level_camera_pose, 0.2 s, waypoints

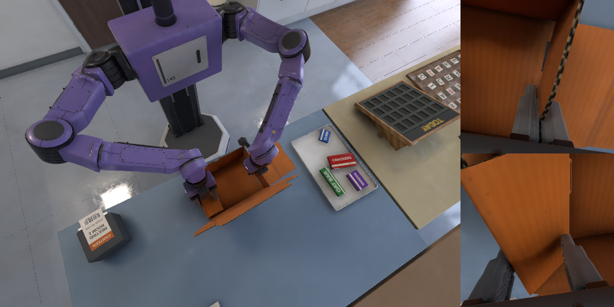R -57 768 128, 17 92 -35, 87 3 50, 55. L 125 809 257, 0 100 -1, 87 1 49, 6. Base. Camera 835, 3 93 38, 100 -4 0
R486692282517592465587503550055 L531702314500600499587501549006 B500500500

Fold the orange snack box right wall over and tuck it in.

R486692282517592465587503550054 L531707314500600500587500549000
